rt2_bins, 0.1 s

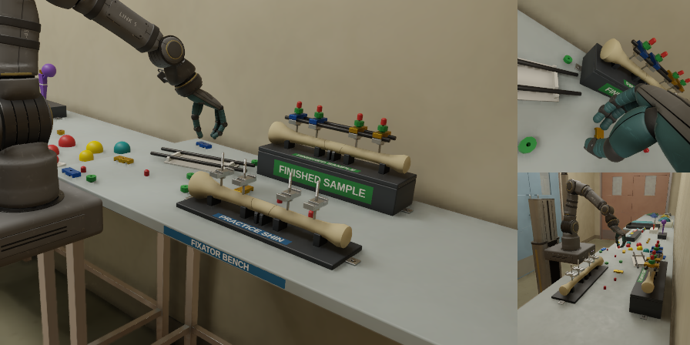R 460 -111 127, -2 -1 -100, 87 -49 -1, 20, tips 13 23 104, 20 56 105, 6 56 105. Base. Camera -409 -929 423, 76 57 -31, 62 -78 7

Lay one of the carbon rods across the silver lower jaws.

0 133 135 125 128 126 142 190 128 128 128 128 128 128 128 128 128 128 128 128
